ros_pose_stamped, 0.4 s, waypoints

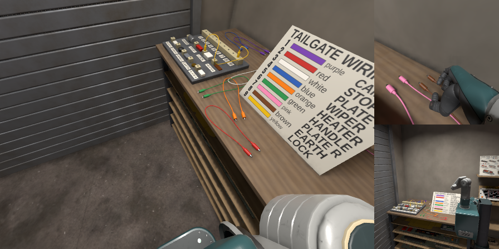R 187 -820 880, 45 7 -89, 16 -99 1, 12, tips 17 28 106, 17 66 108, 7 44 74, -10 40 66, -22 39 60. Base. Head -25 52. Camera 117 -39 1346, 56 -26 -79, -42 -91 0
pose: {position: {x: 0.1871, y: -0.8202, z: 0.8804}, orientation: {x: -0.969, y: -0.081, z: -0.231, w: 0.016}}
gripper: {position: 0.0118}
thumb: {thumb_x: 0.0170, thumb_y: 0.0279, thumb_z: 0.1064}
index: {index_x: 0.0174, index_y: 0.0658, index_z: 0.1076}
middle: {middle_x: 0.0066, middle_y: 0.0436, middle_z: 0.0737}
ring: {ring_x: -0.0101, ring_y: 0.0404, ring_z: 0.0660}
little: {little_x: -0.0216, little_y: 0.0390, little_z: 0.0597}
base: {forward: 0.0000, left: 0.0000, turn_left: 0.000}
head: {pan: -0.437, tilt: 0.906}

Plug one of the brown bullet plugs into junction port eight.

pose: {position: {x: 0.2021, y: -0.8149, z: 0.8577}, orientation: {x: -0.965, y: -0.089, z: -0.247, w: 0.021}}
gripper: {position: 0.0119}
thumb: {thumb_x: 0.0170, thumb_y: 0.0278, thumb_z: 0.1062}
index: {index_x: 0.0174, index_y: 0.0653, index_z: 0.1081}
middle: {middle_x: 0.0066, middle_y: 0.0434, middle_z: 0.0730}
little: {little_x: -0.0212, little_y: 0.0391, little_z: 0.0593}
base: {forward: 0.0001, left: 0.0000, turn_left: 0.000}
head: {pan: -0.436, tilt: 0.906}
